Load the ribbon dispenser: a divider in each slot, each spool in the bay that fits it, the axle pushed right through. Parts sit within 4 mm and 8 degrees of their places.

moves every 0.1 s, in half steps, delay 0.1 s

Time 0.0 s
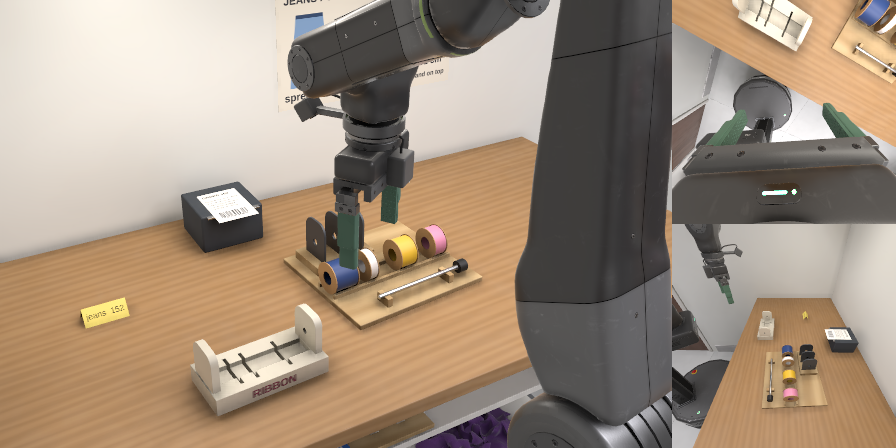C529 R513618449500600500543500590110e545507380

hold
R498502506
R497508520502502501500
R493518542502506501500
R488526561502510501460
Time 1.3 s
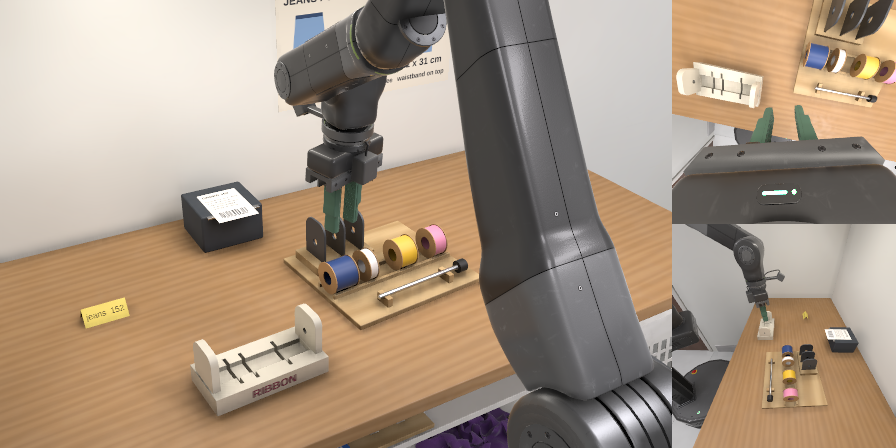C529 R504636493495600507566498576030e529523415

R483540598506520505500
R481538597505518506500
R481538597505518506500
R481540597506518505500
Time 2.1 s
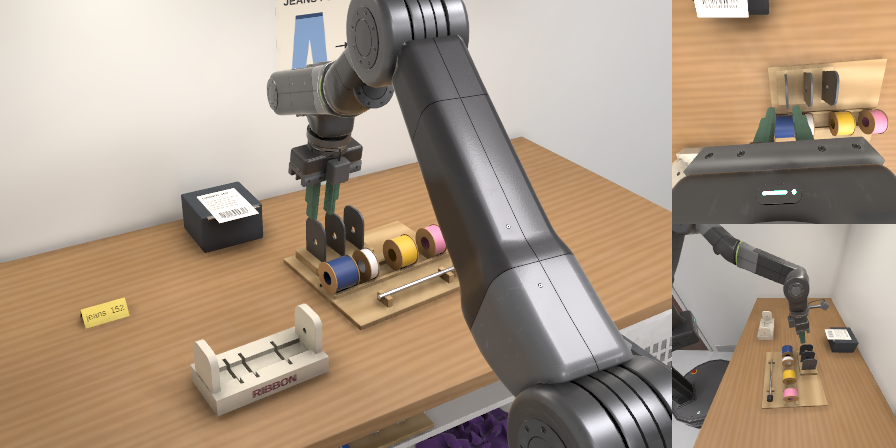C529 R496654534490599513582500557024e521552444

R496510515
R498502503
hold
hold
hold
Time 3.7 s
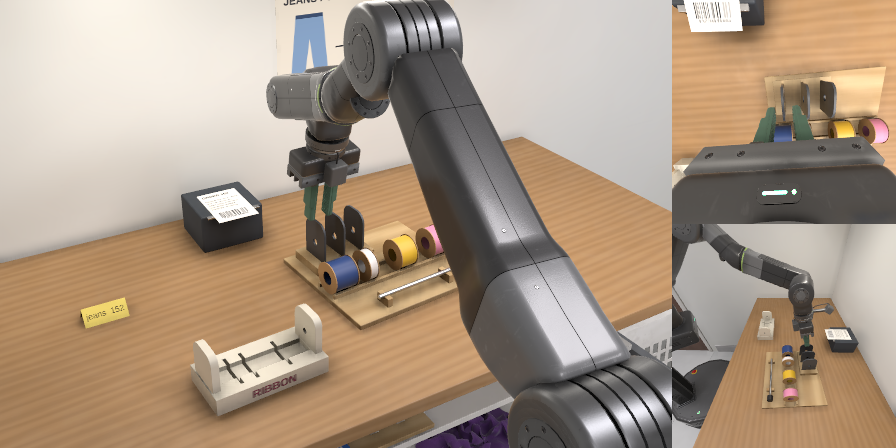C529 R495656537490598514583500556024e520557447

hold
R498506499
R497516500500502500500
R496524502
R498526503
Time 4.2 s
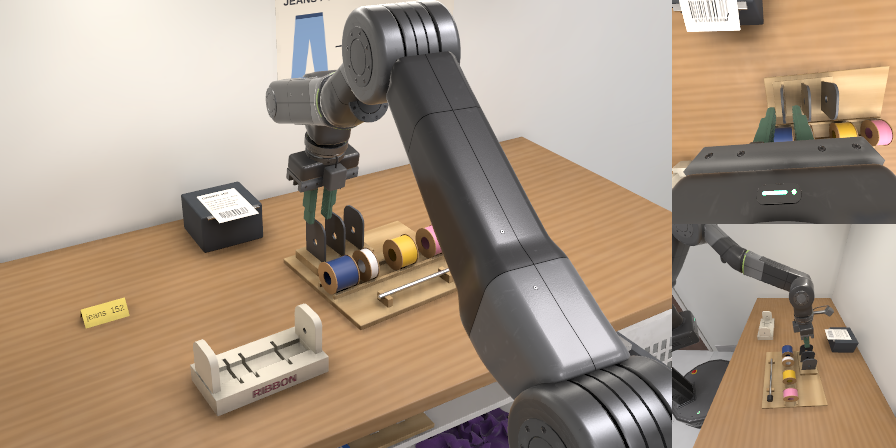C529 R494659538490598514583500556024e519559448

R499522502
R500516500
R500508497
hold
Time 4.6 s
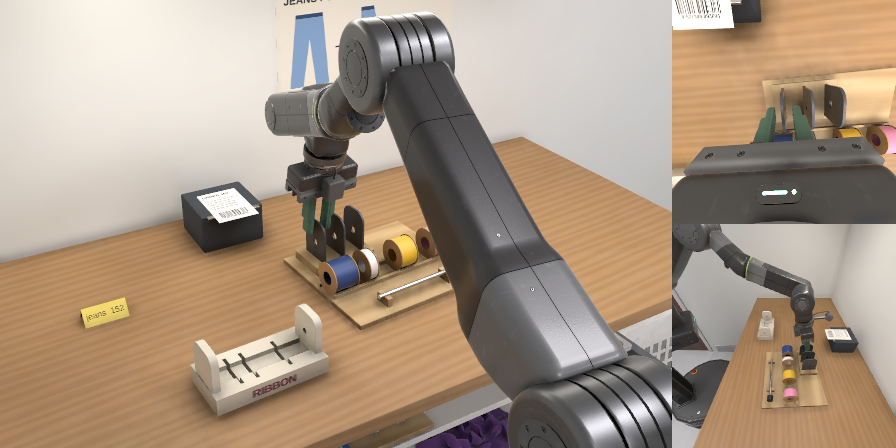C529 R494663538490598514583500556024e518562450

hold
R501496498500500500476
hold
hold
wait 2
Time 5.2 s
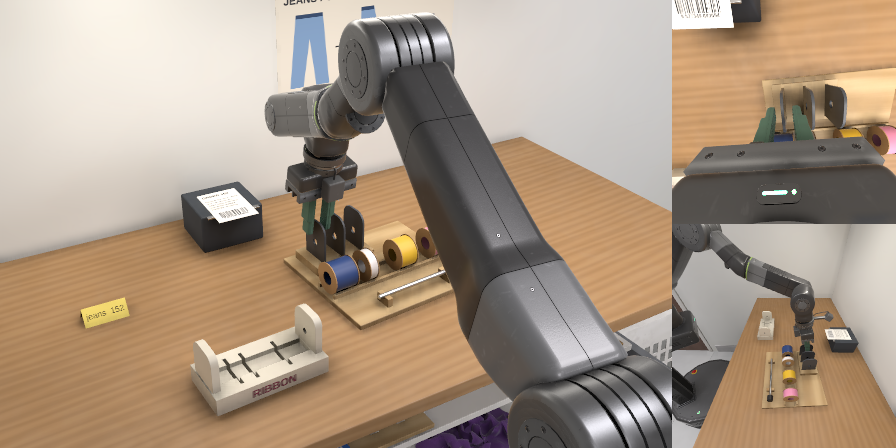C529 R494663538490598514583500556015e518562450

hold
hold
hold
R501484498
R501468498
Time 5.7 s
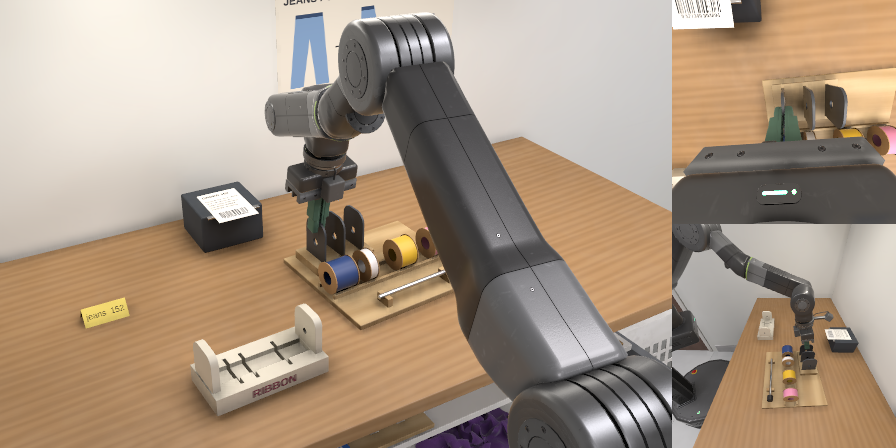C529 R494663538490599514583500556003e518562450

R502448497
R501434496
R497416490
R494408478502502501500
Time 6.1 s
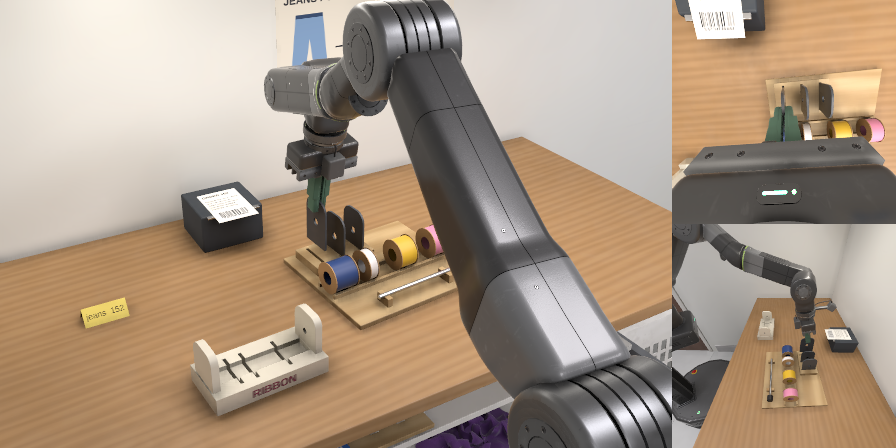C529 R494651538490598514583500556003e520557447

R485420451
R474444422502500501500
R469468406502500501500
R468484400502500501500
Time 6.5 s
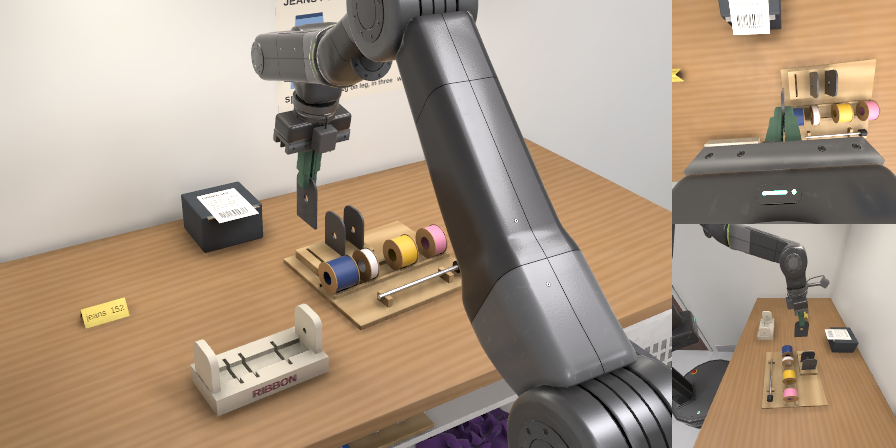C529 R490636526489598516584500555003e520543436

R468492400502500501500
R468496400502500501500
R470498398502502501500
R468498397502502501500
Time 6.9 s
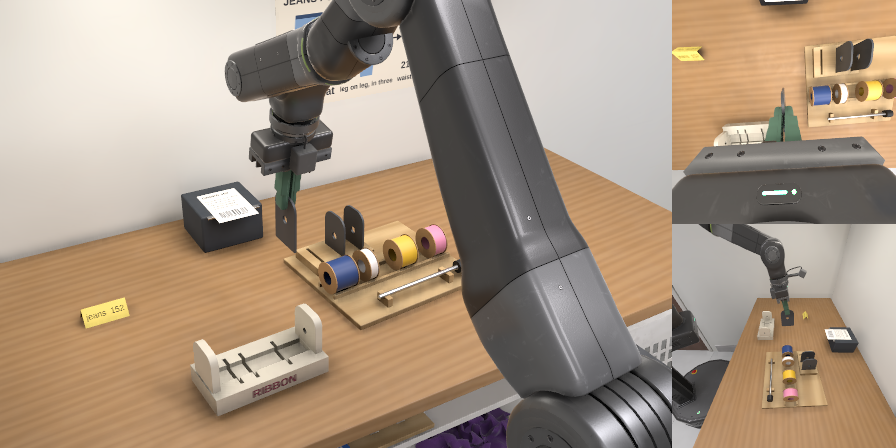C529 R483635504488598518584500555003e520531422

R467498399502500501500
R468498400502500501500
R468498400503500502500
R467500399
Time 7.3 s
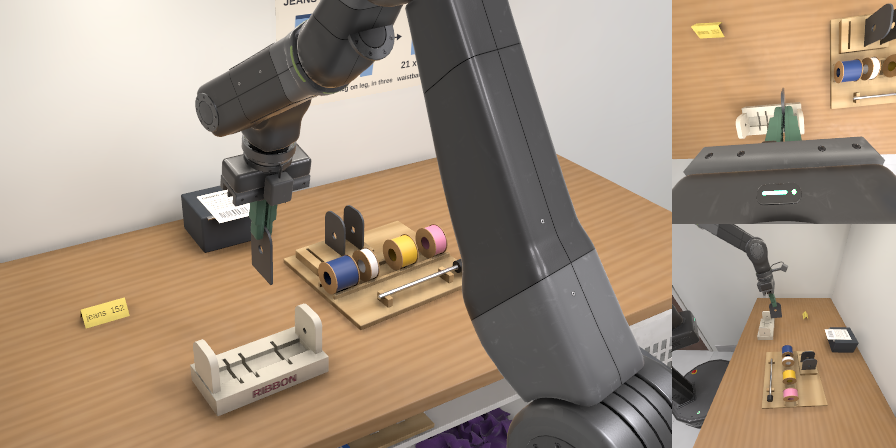C529 R475635482488597520584500554003e519523408

R467512402
R471530410502502501500
R482554435
R491570463500500503500
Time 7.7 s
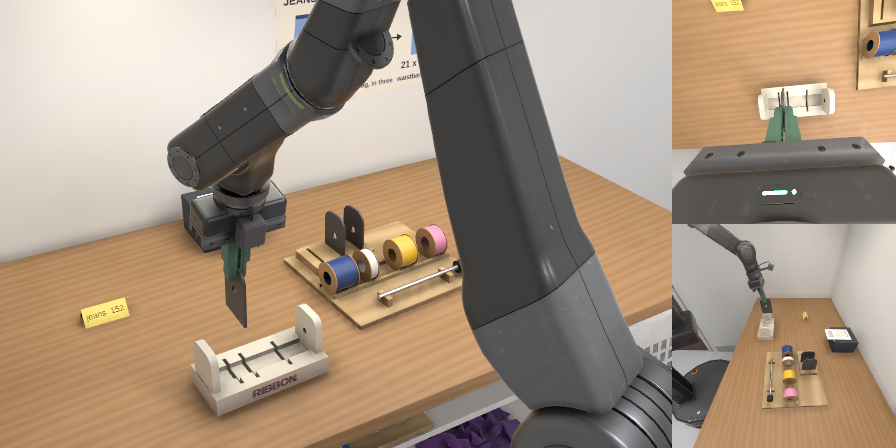C529 R469640461487597522585499553003e517519396

R495566484
R499552494
R501538498
R503528500
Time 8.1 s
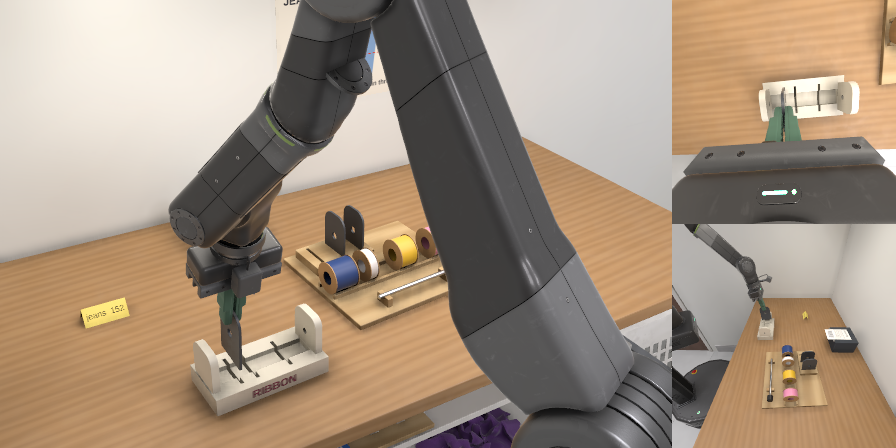C529 R468654458486597522585500553003e510524399

R503514500
hold
hold
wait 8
R503504500
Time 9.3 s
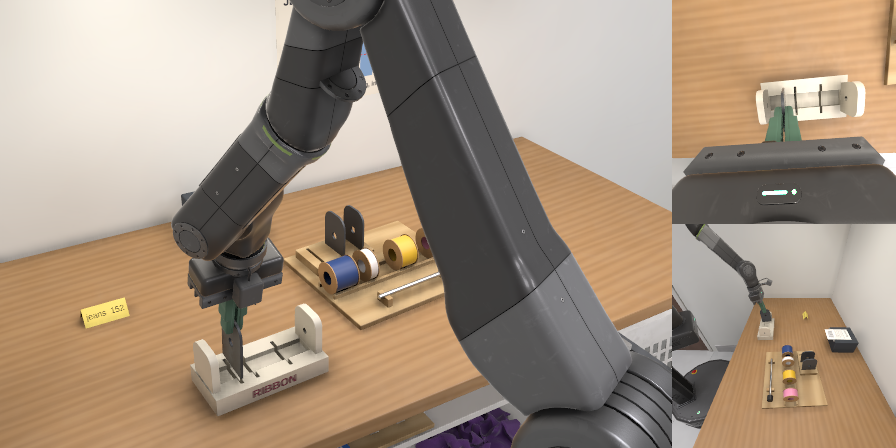C529 R468657458486597522585500553003e508526401

R503506500
R501506498
R501504498
R500500497
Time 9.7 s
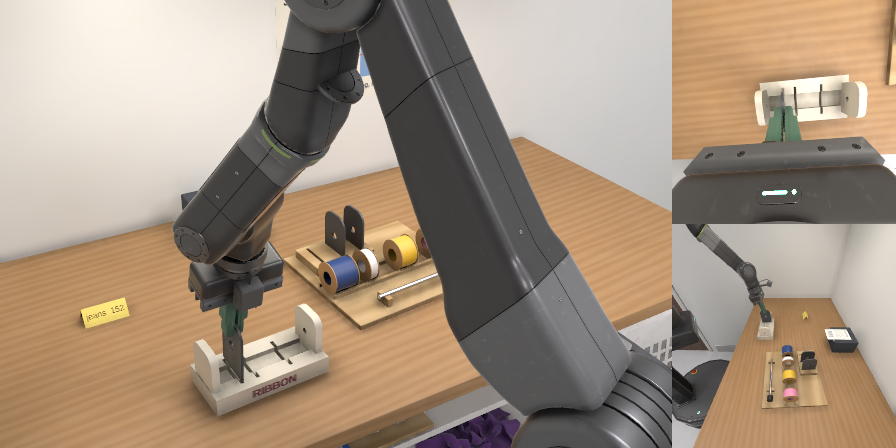C529 R468658458486597522585500553003e507526402

R498502496
R499502494
R501502496
R501500496
